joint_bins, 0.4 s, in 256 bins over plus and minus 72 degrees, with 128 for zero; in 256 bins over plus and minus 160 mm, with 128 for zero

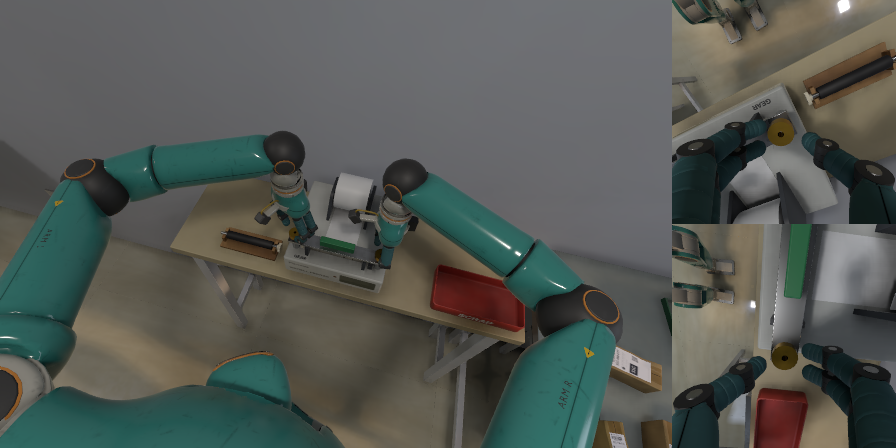R joints 87 47 -65 94 85 -92 55, 493 -111 925, 0 0 -100, 98 18 0, 34, tips 0 -26 145, 12 25 147, -12 25 146. L joints 86 44 -63 93 83 -94 -52, 493 93 925, 1 -1 -100, 47 88 0, 34, tips 0 26 145, 12 -25 146, -12 -25 147. Torso joints 466. Base. Camera 107 -89 1586, 54 12 -84, 27 -96 4

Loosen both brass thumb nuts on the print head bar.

127 127 130 128 126 127 218 70 128 128 128 128 128 128 128 128 128 129 128 126 128 128 130 38 69 128 128 128 128 128 128 128 128 128 127 128 128 128
